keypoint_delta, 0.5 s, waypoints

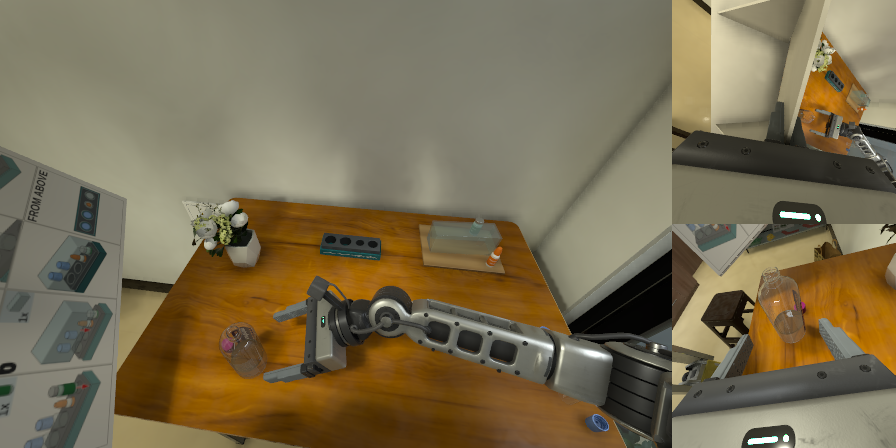R -101 475 184, -87 49 -5, -2 5 100, 93. L -444 207 143, 28 80 54, 90 -41 15, 3. Base. Camera 569, 0 70 71, 100 0 0

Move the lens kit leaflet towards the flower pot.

R492507500502505500496492501 L493558511494516478503513474 B500500500
